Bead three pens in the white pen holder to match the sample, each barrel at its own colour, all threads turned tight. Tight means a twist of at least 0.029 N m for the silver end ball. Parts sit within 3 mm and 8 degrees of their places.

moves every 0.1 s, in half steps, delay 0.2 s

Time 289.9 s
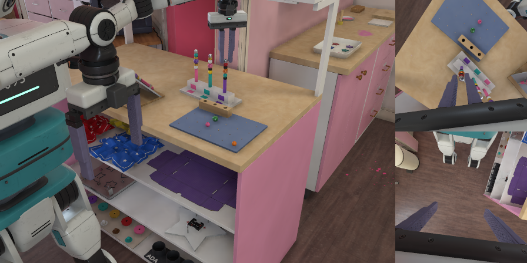C532 R455611403500600500556500583128e406551346 L525625572500600500403500475021e452568558

L500500500500424500500
L500500500500462500500
hold
hold
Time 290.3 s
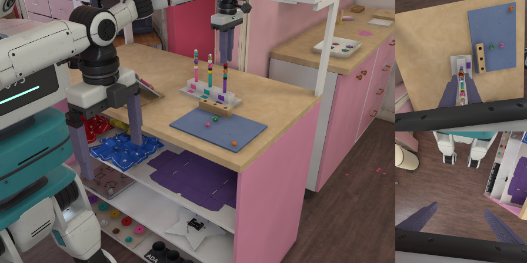C532 R455611403500600500556500583128e406551346 L525624572500600500440500420021e452569558

L500500500500500500479
hold
hold
hold
hold
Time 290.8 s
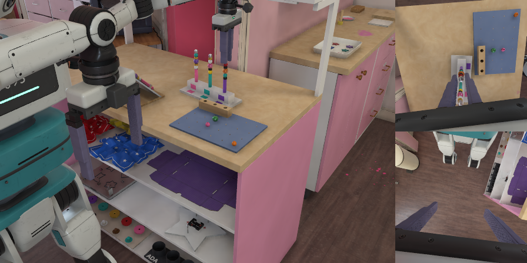C532 R455611403500600500556500583128e406551346 L525624572500600500444500417014e452569558

hold
L500500500500504500500
L500500500500536500500
L500500500500574500500
L500500500500594500500
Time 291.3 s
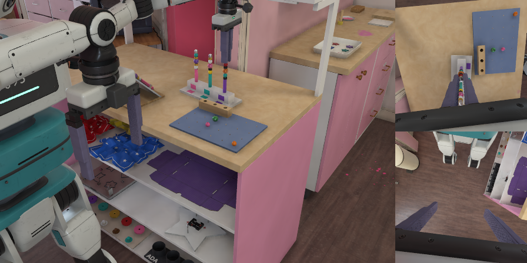C532 R455611403500600500556500583128e406551346 L525624572500600500440500420012e452569558

L500500500500596500500
L500500500500596500500
L500500500500596500500e497508500
L502500501500596500500
